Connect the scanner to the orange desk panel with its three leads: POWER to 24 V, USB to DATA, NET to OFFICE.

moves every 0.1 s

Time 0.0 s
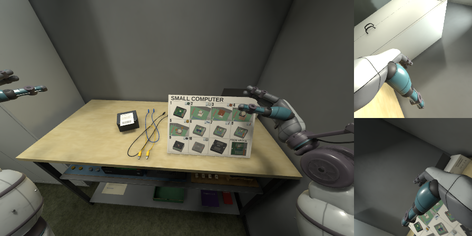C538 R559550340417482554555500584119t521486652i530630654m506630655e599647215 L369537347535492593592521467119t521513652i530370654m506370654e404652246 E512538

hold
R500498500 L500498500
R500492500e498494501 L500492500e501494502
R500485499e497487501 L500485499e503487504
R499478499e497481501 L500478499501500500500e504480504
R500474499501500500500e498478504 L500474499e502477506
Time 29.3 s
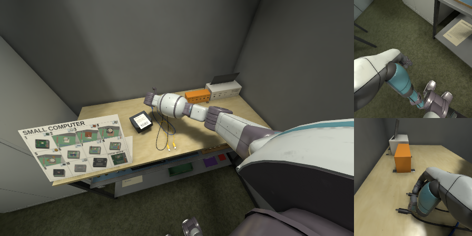C550 R488676428505588548599500488000t525543633i527572636m508554593e548612345 L440711212547588508588453507119t521514652i530370654m506370654e478619105 E469549

Rt499499499i500499499
Rt499501498i500497498m500500498
Rt500504497i501495497m500499496
Rt500506498i501494497
Rt500507498m500500496
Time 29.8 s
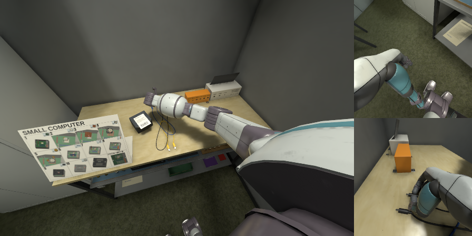C550 R488676428505588548599500489000t525543632i527570635m509554591e548612345 L440711212547588508588453507119t521514652i530370654m506370654e477619105 E469549

Rm500500496
R501500499i501494498m500500496
R501496499m500500496
R500492498t500505498i501495498m500500496
R499486497t500503499i500497499m500500496
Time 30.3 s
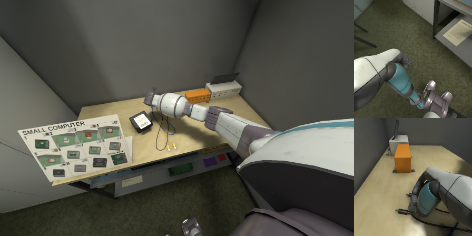C550 R488674428505588548599500489000t524544633i527569635m509554584e549611345 L440711212547588508588453507119t521514652i530370654m506370654e477619105 E469549

R500481496i500498499
R500475495m500501498e507491506
R500478496t501503499e506490507
R499487498m500501500
Rt501504498i501496498m500501500
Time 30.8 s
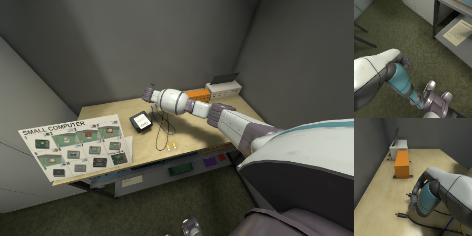C550 R488665426505588548599500489000t524544633i527570636m509555581e552608347 L440711212547588508588453507119t521514652i530370654m506370654e477619105 E469549

Rt501503499i501498499
Ri501497499
hold
R502500500t500504498i500496498
R513498500t500505498i500495498m500500499
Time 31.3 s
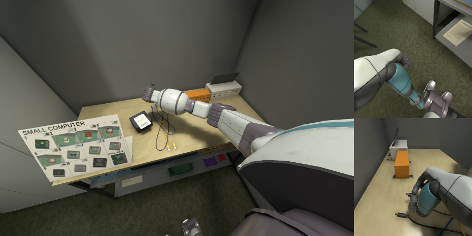C550 R488665426505588548599500489000t525544633i528570636m509555581e552608347 L440711212547588508588453507119t521514652i530370654m506370654e478619105 E469549

R526497501500499500500t501505498
R541498503499499500500m500500498
R551499504t501506498i501495497e547494498
R556500504499499500500e551492496
R556501503e551491494
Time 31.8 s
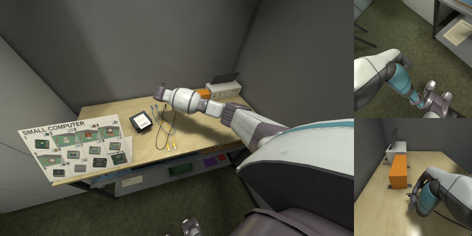C550 R508664427505588547600500490000t525544633i527569636m509555579e571606346 L440711212547588508588453507119t521514652i530370654m506370654e477619105 E469549

R555502503499499500500e548490492
R555502503498499500500e547489491
R555502504498499500500e546487490
R556502504497498500500e545485490
R556503505497497501500e545483489
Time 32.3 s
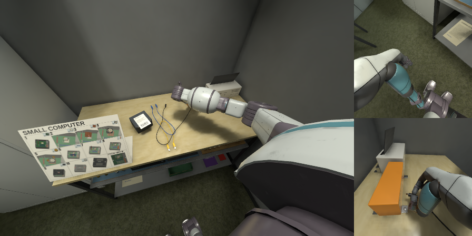C550 R535665429504589545600500493000t525544633i527569636m509555579e594601341 L440711212547588508588453507119t521514652i530370654m506370654e477619105 E469549

R556501507497495501500i501494497e545479488
R556499509497492503500i501495497e548475485
R556496511498490504500t501506497i501494497e550470483
R557496511499489505500t501507497i501493497e550467482
R556497511501490505500t501508496i501492496e545467481
